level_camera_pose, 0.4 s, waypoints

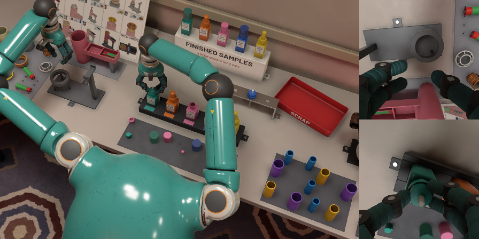R -76 1414 1062, 1 100 -2, 100 -1 -1, 19, tips 0 -18 145, 12 18 147, -12 18 146. L -411 1337 1146, 0 100 0, -86 0 50, 28, tips 0 23 146, 12 -22 147, -12 -22 146. Base. Camera 1520, 1 84 55, 100 -2 0
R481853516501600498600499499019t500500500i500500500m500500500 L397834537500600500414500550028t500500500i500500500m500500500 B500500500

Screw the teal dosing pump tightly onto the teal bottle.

R481854516500600498591499458022t500498500i500502500m500502500
